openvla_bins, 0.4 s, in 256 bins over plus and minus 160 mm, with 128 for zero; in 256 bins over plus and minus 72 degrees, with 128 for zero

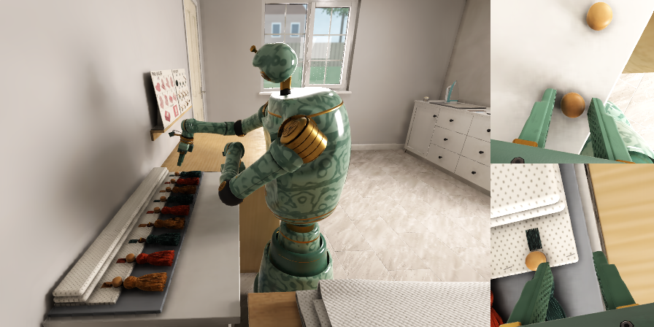R -353 -9 1341, -33 88 34, -4 -38 93, 43. L -66 100 1233, -8 75 65, 96 -12 26, 34. Base. Camera 1350, -1 -93 -37

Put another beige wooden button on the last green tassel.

128 128 128 128 128 128 99 128 125 127 128 128 128 1 128 128 128
